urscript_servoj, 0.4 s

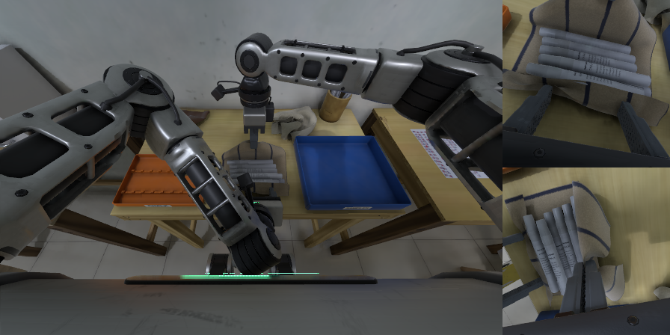R joints 84 14 -88 85 91 -92 -19, 427 -8 91, -13 0 -99, 99 -1 -13, 2. L joints 82 -6 -126 125 -150 107 141, 309 -10 25, 77 -1 -64, -1 -100 0, 80. Torso joints 330. Base. Head 0 56. Camera 111 0 441, 56 0 -83, 0 -100 0
servoj([1.4618, 0.2393, -1.5413, 1.4781, 1.5920, -1.6075, -0.3257]) # right
rq_move(251) # right
servoj([1.4294, -0.1112, -2.2046, 2.1851, -2.6206, 1.8630, 2.4693]) # left
rq_move(70) # left
set_torso([0.330])
set_base([0.000, 0.000, 0.0000])
set_head([-0.0013, 0.9797])

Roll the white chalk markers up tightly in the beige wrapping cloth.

servoj([1.4676, 0.2462, -1.5274, 1.5134, 1.6191, -1.6292, -0.2950]) # right
rq_move(255) # right
set_base([0.000, 0.000, 0.0001])
set_head([-0.0033, 0.9777])
